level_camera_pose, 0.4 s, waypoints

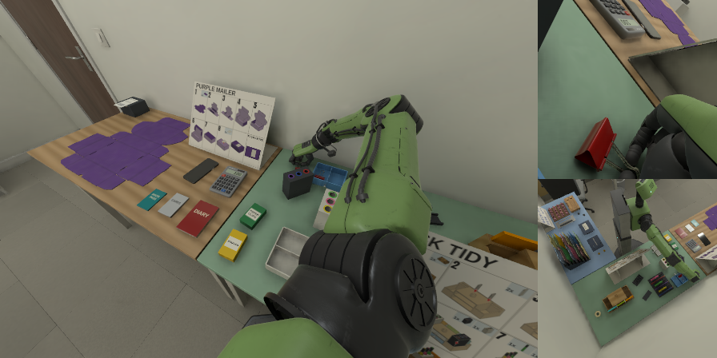R 142 550 623, 3 99 15, -99 0 15, 1, tips 18 34 106, 19 57 107, 7 43 70, -10 41 62. Base. Head -49 46. Camera 546, 0 72 70, 100 0 0
R535637406503599515401500515001t500500500i500500500m500500500r500500500 B500500500 E500500

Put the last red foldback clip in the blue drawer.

R536636405503599514401500515000t500503499i500497500m500500495r500501496
